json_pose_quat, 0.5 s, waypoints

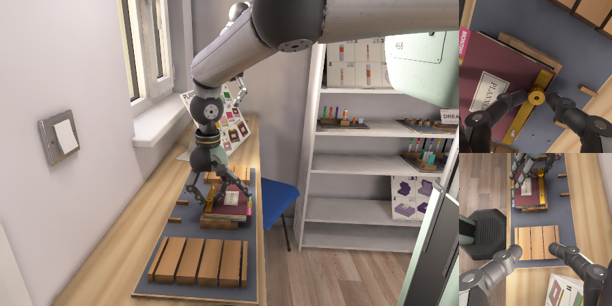R 541 -245 263, 1 58 -82, 100 0 1, 31, tips 0 -25 145, 23 100 132, 0 24 147, -23 102 129. L 568 31 75, 0 0 -100, 93 38 0, 20, tips 0 21 144, 23 -96 134, 0 -17 146, -23 -98 134. Base. Camera 473 642 455, 7 -92 -38, -100 -7 0
{"right": {"position": [0.541, -0.245, 0.263], "rotation": [0.212, -0.672, -0.675, -0.217], "gripper": 0.031, "thumb": [0.000, -0.025, 0.145], "index": [0.023, 0.100, 0.132], "middle": [0.000, 0.024, 0.147], "ring": [-0.023, 0.102, 0.129]}, "left": {"position": [0.568, 0.031, 0.075], "rotation": [0.001, 0.559, 0.829, -0.001], "gripper": 0.020, "thumb": [0.000, 0.021, 0.144], "index": [0.023, -0.096, 0.134], "middle": [0.000, -0.017, 0.146], "ring": [-0.023, -0.098, 0.134]}, "base": [0.000, 0.000, 0.000]}

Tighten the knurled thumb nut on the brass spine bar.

{"right": {"index": [0.023, 0.104, 0.128]}, "left": {"position": [0.569, 0.031, 0.074], "rotation": [0.001, 0.494, 0.869, -0.002], "gripper": 0.002, "thumb": [0.000, 0.014, 0.142], "index": [0.023, -0.101, 0.131], "middle": [0.000, -0.006, 0.143], "ring": [-0.023, -0.102, 0.130]}}
